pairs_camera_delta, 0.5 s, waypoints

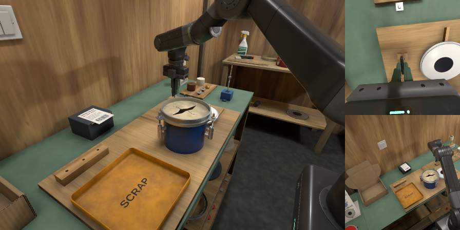R 13 -114 880, -2 87 49, 86 27 -44, 7. Base. Camera 1230, 2 -87 -49

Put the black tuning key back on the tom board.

position x=+0 y=+8 z=+4 grip=-7
